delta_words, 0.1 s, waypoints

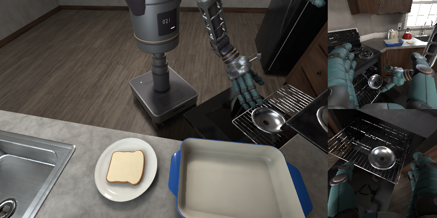R 488 651 615, 61 61 -50, -55 -13 -83, 202, tips 0 -119 232, 37 117 235, 0 117 235, -37 117 235. L 548 244 807, -27 7 -96, -96 4 27, 202, tips 0 120 232, 37 -117 234, 0 -117 234, -37 -117 234. Camera 1424, -5 78 62, 100 6 0

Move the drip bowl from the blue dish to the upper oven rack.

R left 11 up 11 away 9 tipaway 0t500500500i500500500m500500501r500499500 L right 1 tipaway 0
